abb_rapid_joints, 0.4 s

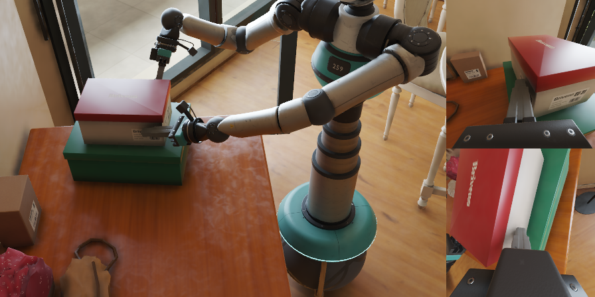R joints -14 42 51 108 67 -93 34, 327 -472 185, 59 14 -80, -60 -59 -54, 0. L joints 76 -20 -114 44 51 7 -134, 474 -367 191, 32 -90 -30, -93 -35 7, 0. Torso joints 222. Camera 1218 547 1236, -55 -47 -70, -63 78 -3
T_ROB_R: MoveAbsJ [-13.7,41.7,50.9,108.3,67.2,-93.0,33.8], vmax, fine, tool0;
T_ROB_R: g_MoveTo 0.0;
T_ROB_L: MoveAbsJ [76.1,-20.4,-113.8,43.6,51.2,6.5,-133.8], vmax, fine, tool0;
T_ROB_L: g_MoveTo 0.0;
Set_torso [221.6];

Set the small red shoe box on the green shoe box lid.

T_ROB_R: MoveAbsJ [-13.7,41.8,50.8,108.3,67.3,-93.2,34.0], vmax, fine, tool0;
T_ROB_L: MoveAbsJ [76.4,-20.1,-113.3,44.3,50.9,6.1,-133.6], vmax, fine, tool0;
T_ROB_L: g_MoveTo 0.5;
